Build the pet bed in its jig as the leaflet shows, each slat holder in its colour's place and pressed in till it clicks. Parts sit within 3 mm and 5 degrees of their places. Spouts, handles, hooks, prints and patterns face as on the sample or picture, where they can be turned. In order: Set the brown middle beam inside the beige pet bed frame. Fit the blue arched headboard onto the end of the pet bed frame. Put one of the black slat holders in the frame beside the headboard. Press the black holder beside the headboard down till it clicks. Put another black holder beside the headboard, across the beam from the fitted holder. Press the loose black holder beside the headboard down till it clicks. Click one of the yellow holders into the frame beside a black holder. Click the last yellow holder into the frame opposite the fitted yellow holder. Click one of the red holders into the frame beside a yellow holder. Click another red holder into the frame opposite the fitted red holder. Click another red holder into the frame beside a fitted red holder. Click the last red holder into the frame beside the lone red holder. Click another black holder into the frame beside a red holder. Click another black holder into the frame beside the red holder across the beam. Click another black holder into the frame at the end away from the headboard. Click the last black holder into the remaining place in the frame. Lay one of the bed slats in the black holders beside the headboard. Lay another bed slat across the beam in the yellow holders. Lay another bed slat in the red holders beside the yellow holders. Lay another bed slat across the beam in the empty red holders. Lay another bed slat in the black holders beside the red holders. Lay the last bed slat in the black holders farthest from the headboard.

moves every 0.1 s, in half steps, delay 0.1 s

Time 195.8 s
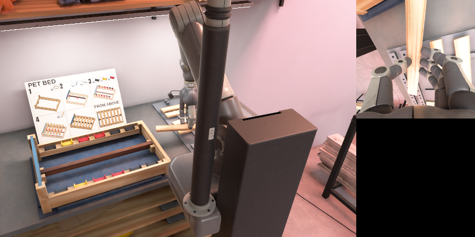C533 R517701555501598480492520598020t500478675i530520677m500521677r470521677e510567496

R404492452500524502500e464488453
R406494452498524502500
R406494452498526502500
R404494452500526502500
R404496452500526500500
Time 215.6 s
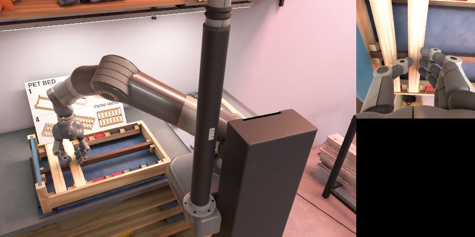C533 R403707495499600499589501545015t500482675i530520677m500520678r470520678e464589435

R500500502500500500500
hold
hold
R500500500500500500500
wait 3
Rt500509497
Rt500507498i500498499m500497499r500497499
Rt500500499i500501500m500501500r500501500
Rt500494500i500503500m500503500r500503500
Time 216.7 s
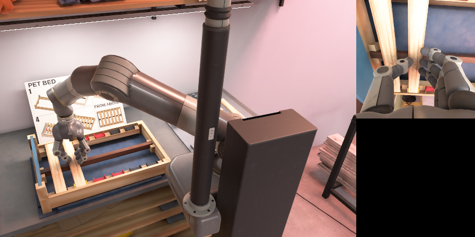C533 R402707495499600499589501545015t500482675i530520677m500520678r470520678e464589435

Rt500493500m500503500
Ri500502501
hold
R500488500
R502476502
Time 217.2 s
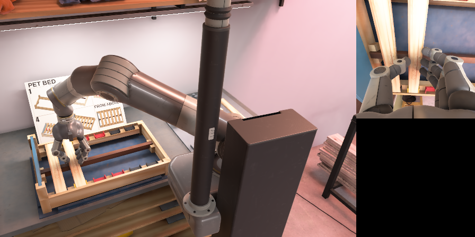C533 R402706496499600499589501545024t500475675i530523678m500523678r470522678e464589435

R511472509500496500500
R526474520500492500500
R545480538500486500500
R567490555500478500500
R580496566500472500500
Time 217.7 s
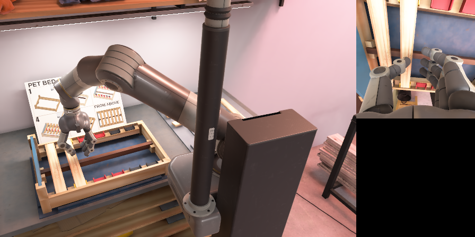C533 R412700504499600499584501555025t500475675i530523678m500523678r470522678e469581440

R586500569500470500500
R586500569500468500500
R586500569500468500500
R586500569500470498500
R586500569500470498500e524484550
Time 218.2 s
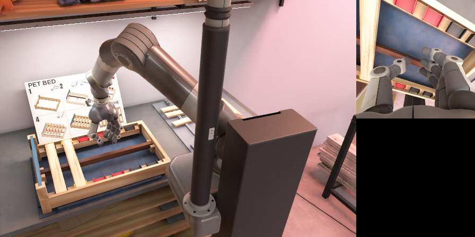C533 R436700523499600499564501577025t500475675i530523678m500523678r470522678e477573455

R584500569500470500500e526486550
R586502569500470500500
R586500569500470500500
R586500571502470500500
R586502569502468500500
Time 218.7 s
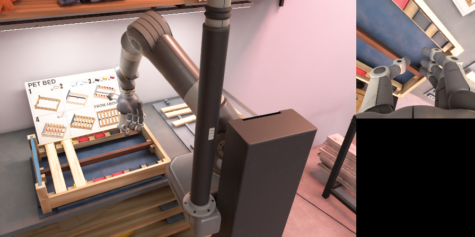C533 R459700543499600499538501592025t500475675i530523678m500523678r470522678e486569471

R586500569500468500500
R584500569500470500500
R584502569500470498500
R586502569500470498500
R586502569500470500500e534510553
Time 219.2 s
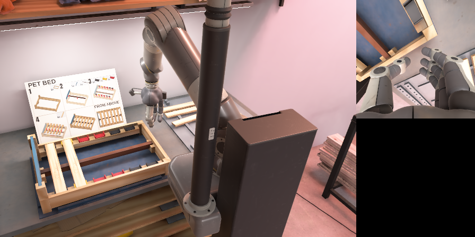C533 R481701560500600499512501599025t500475675i530523678m500523678r470522678e494569484

R586502569500470500500
R584504569502468500500
R584504569502470500500
R586504569500470500500
R586504569500470500500
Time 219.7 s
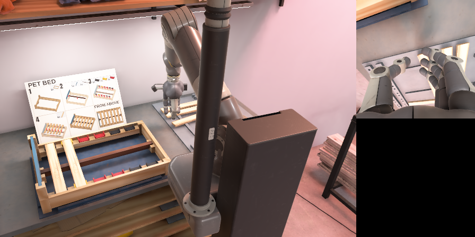C533 R507702582501600499479501598025t500475675i530523678m500523678r470522678e508574503

R586504569500470500500
R586504569502468500500
R584506567502470502500
R575510562500472502500
R565514553500476500500
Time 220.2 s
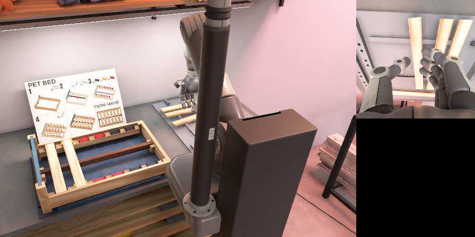C533 R530704601500600498452502588025t500475675i530523678m500523678r470522678e523583518

R543520535502486500500e518530527
R521524516502494500500e505522516
R506518505
R502508502
hold
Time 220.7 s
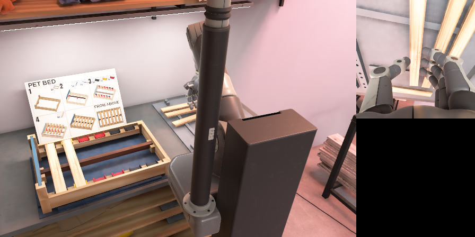C533 R536708606500600499446501584025t500475675i530523678m500523678r470522678e526588522

hold
R498526500
R500550502
R502546502
R500528502
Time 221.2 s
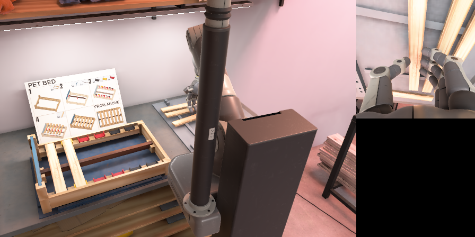C533 R536716606501600499446502584025t500475675i530523678m500523678r470522678e526592525

R498510498502500500500
hold
R500502500
Rt500503500i500495499m500496500r500497500
Rt500504500r500496500
Ri500499499m500501500r500500501
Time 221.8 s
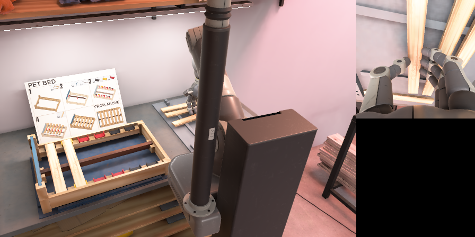C533 R536717606501600499446501584023t500475675i530521678m500522678r470522678e526593525

Rt500504500i500501500m500501500r500502500
Rt500504500
Rt500504500
Rt500504500
Rt500504500
Rt500504500
Rt500504500
Rt500502499i500498500m500498500r500499500
Rt500506497i500496499m500496499r500497499
Rt500508496i500495498m500495498r500495498
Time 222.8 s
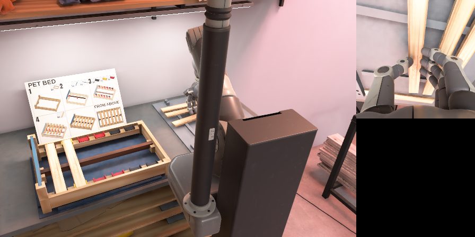C533 R536717606501600499446501584016t500482676i530521678m500521678r470522678e526593525

R498502500r500496499
R498496500
R498486500
R498476500i500496499
R489468491500504500500
R476464478500510500500
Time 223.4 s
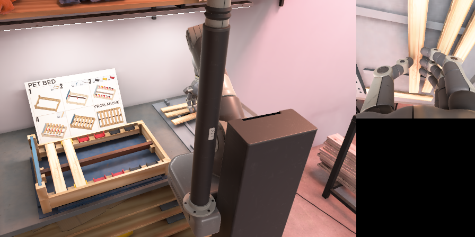C533 R535712605500600499447501585015t500482675i530520677m500521677r470521677e525590523

R455464460500520500500
R435464445498528500500
R427468436498532500500
R422470434500532500500
R422474432500534500500
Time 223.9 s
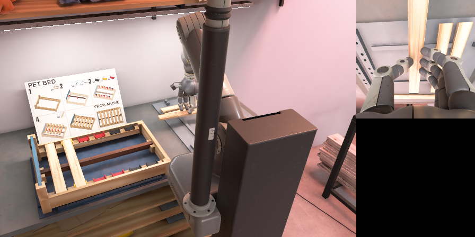C533 R518703590500600500470500595015t500482675i530520678m500521677r470521677e515577510

R420478432498534500500e449470442
R420484430498532500500e449476444
R420488430498532500500
R420490430498534502500
R420494432498532502500
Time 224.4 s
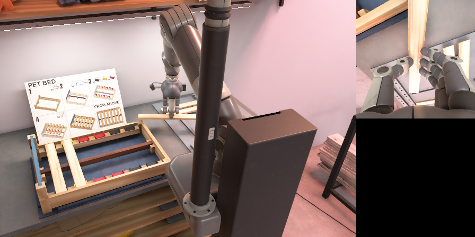C533 R498699573499600499499500600015t500482675i530520678m500521677r470521677e504570496

R418496430498532500500
R418496430500532500500
R418494430500534500500
R420494430498534500500e463496439
R420494430498532502500e463498439
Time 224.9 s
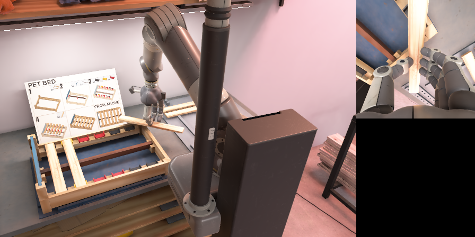C533 R473697551498600500534501594015t500482675i530520678m500521677r470521677e493566477

R420496430500532500500e467500438
R418494430500534500500e469502438
R418496430500534500500
R418496430500532502500
R420494430500532502500
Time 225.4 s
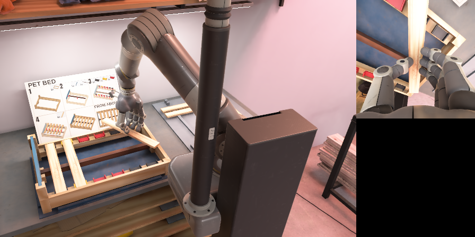C533 R452696534498600501560501580015t500482675i530520678m500521677r470521677e485567463

R420494430500532500500
R418496430500532500500
R418496430500534502500
R422496432500534502500
R431502441500528500500
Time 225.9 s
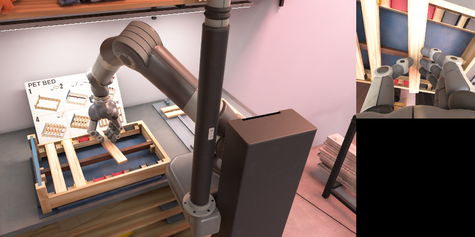C533 R430695514497600502582501557015t500482675i530520678m500521677r470521677e478571446

R444510452500522500500
R463518469500514502500
R485522485
R496516496
hold
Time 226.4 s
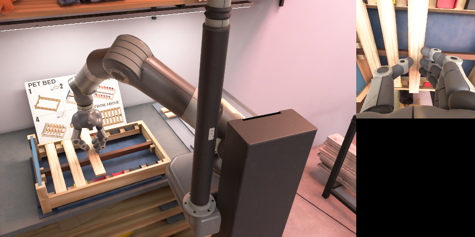C533 R419699504498600502590501544015t500482675i530520678m500521677r470521677e473577438

hold
hold
hold
hold
R500508496500502498500
R497518492
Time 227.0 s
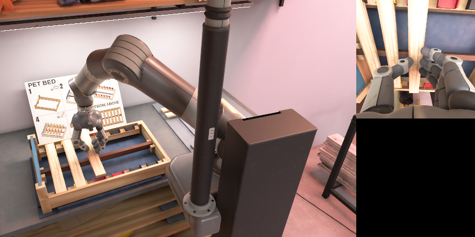C533 R419700505497600502590501544015t500482675i530520678m500521677r470521677e472578438

R497518492e489514489
R500514496e493510491
R504510496502500500500
R503508494
R502510496498500500500
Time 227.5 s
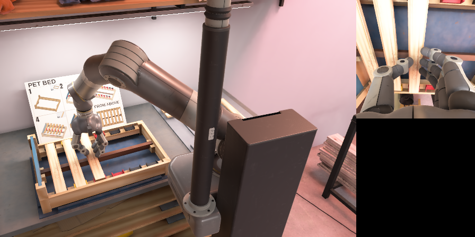C533 R419704503498600503590500544015t500482675i530520678m500521677r470521677e471580436

R500514500494500498500
R500512502
R500508502496500498500
R500504500
hold
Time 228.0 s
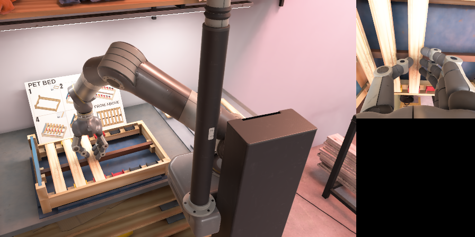C533 R419707503500600499590501544015t500482675i530520678m500521677r470521677e469582439

hold
Rt500506498i500497499
Rt500501499i500499500m500499500r500499500
Rt500495500i500502500m500501500r500501500
Rt500493501i500503501m500502501r500502501
Rt500493501
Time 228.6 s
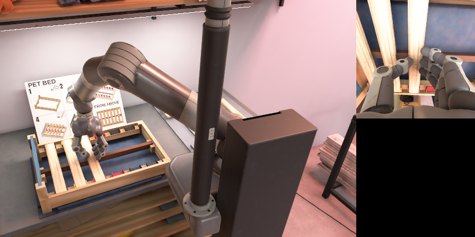C533 R419707503500600499590501544017t500480675i530521677m500521677r470521678e469582439

Ri500503501m500502501
R500494502m500502500
R500480500m500502500r500501500
R506472505500498500500i500500499
R517472517500496500500
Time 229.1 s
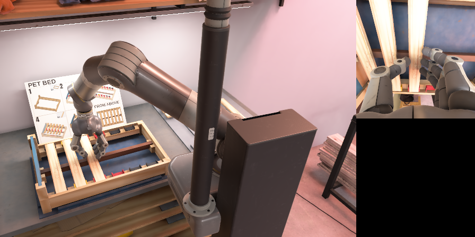C533 R419704503499600499590501544025t500475676i530524678m500523678r470523678e470580439

R531478534500490500500
R548488552500480500500i500500501
R562496567500474500500i500500501m500499500
R568498575500472500500
R572500576500472500500
